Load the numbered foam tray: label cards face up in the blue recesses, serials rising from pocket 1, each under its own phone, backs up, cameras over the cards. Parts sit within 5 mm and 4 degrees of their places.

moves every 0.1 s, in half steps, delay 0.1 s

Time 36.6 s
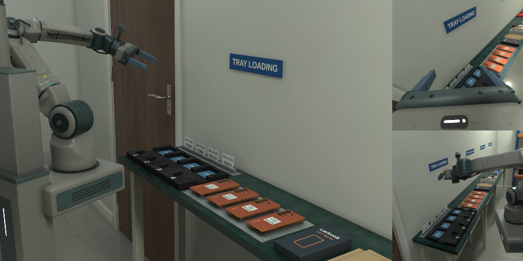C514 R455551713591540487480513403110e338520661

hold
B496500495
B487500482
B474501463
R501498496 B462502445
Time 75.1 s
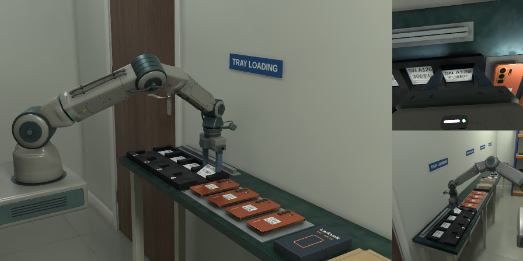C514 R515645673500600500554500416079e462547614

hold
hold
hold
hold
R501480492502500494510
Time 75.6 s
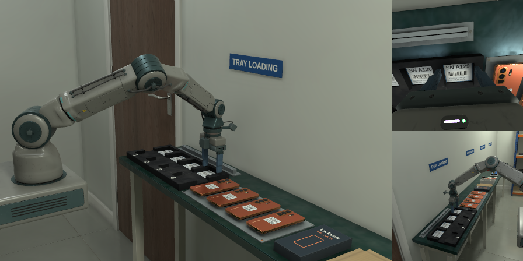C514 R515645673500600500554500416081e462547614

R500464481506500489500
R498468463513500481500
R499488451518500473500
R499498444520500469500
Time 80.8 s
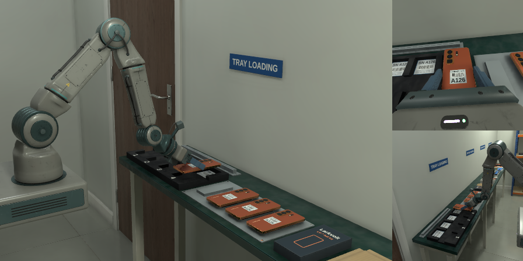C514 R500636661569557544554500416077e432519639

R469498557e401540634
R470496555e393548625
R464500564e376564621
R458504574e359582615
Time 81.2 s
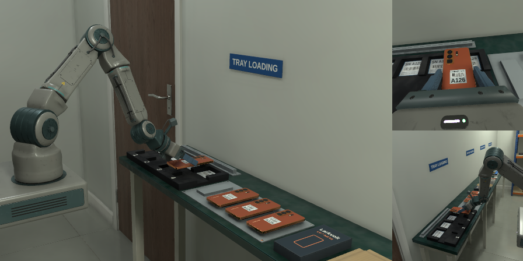C514 R492636675569558544554500416077e406530671

R460512569501502498500e367592597
R472524547e398600576
R487526523e437586552
R495516509
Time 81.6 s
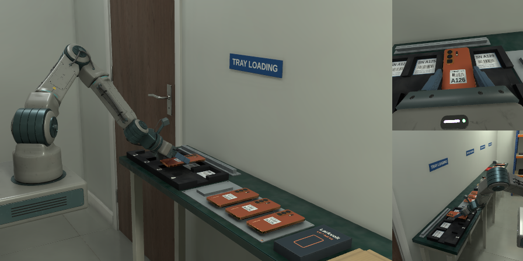C514 R486640686569557544553500415077e387545685

hold
hold
hold
hold
hold
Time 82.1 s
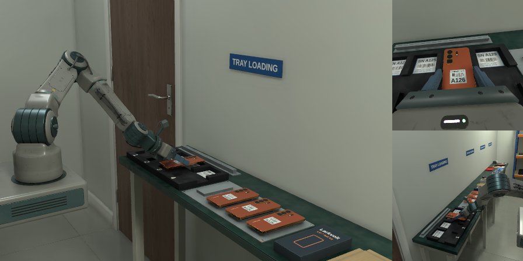C514 R486641686570557544553500415077e384551688

R499502502e494512504
R499506504500498500500e490522509
R499508504e488526510
R500508500e488528510
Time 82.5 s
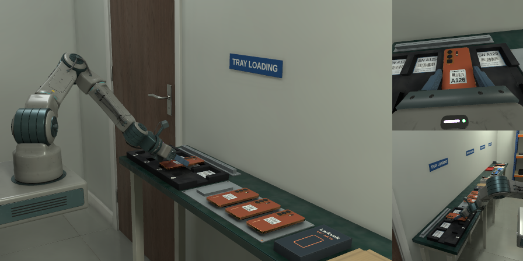C514 R486642687569557544554500416077e383553689

R501510498501500498500e490532511
R500510500e488530510
R500510500e488532510
R500508500e486532510
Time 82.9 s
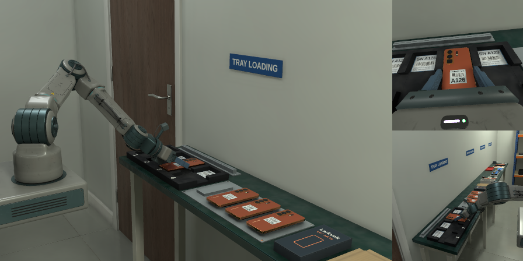C514 R486644687569557544554500416077e381559691

R501508498e488532509
R500510500500500500513e487532508
Re490520505
R498502499
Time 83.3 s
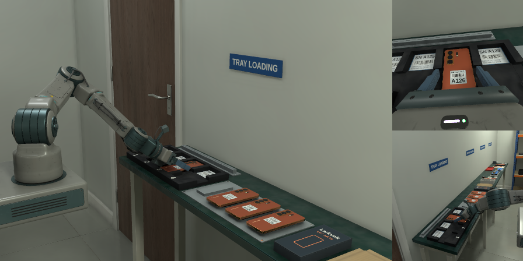C514 R486646687569557544554500416090e378566693

R501500498
hold
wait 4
R501502498
hold
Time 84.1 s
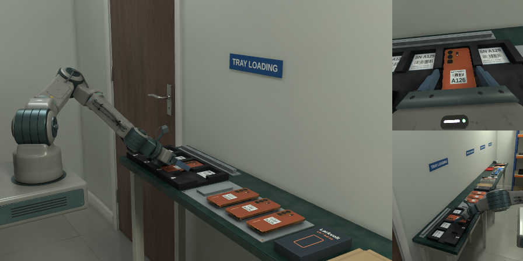C514 R486646687569557544554500416090e378567693

hold
hold
R501474498e495480496
R506450489e499460491
R521450459e527460491
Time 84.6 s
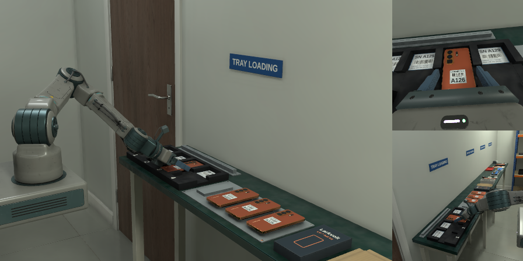C514 R486645687569557544554500416090e378566693

R539470427e565482491
R550488408e587504495
R550494401e600514489
R550498401e603516484
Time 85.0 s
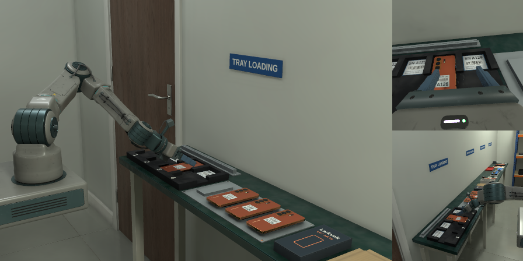C514 R494637671569557544554499416090e394562691

R552500402e606518477
R552498402e607516468
R552498402e605518461
R550498401e600522457
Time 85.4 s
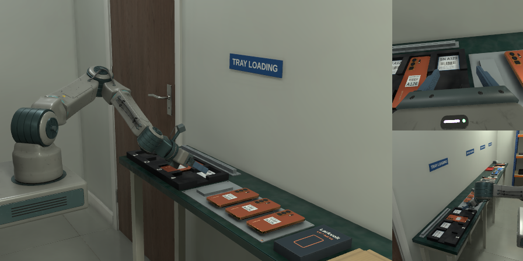C514 R504637653569557544554499416090e411565686

R550500401e599520449
R552498402e595516443
R552498402e591518437
R550498403e583518434
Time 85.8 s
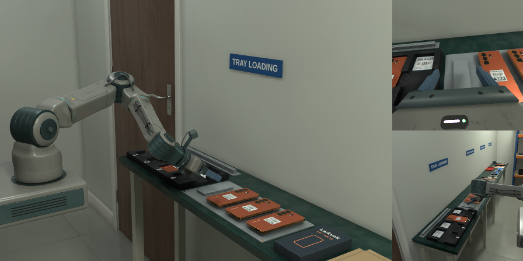C514 R514637632569557544554499416090e432569675

R548498407e575518433
R540500425e560516441
R527500448e538508459
R514500473e518502481
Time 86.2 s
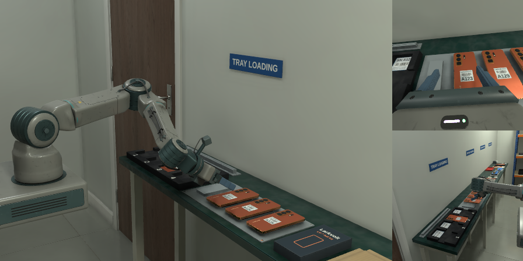C514 R525637612569557545554500416090e450573659

R505498491e507504492
hold
hold
hold
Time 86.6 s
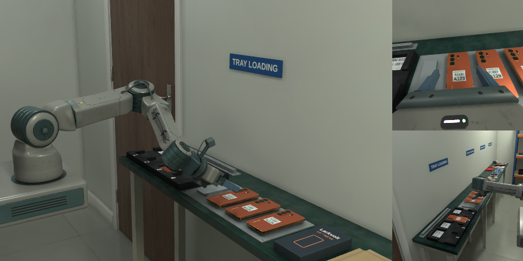C514 R526637609569557544554500416090e451573658

hold
hold
hold
R499500502
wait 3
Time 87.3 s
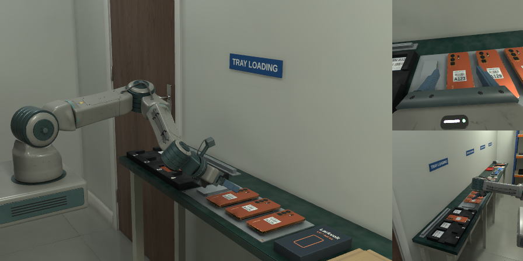C514 R526637610569557544554499416090e450573659

R509518503
R519538507
R520548509e508532495
R514540507e505528498
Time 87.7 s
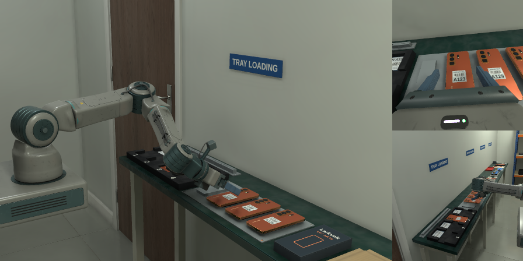C514 R528641611569557544554500416090e451575658

R507526505e503520499
Re499506502
hold
R500498500500500500481
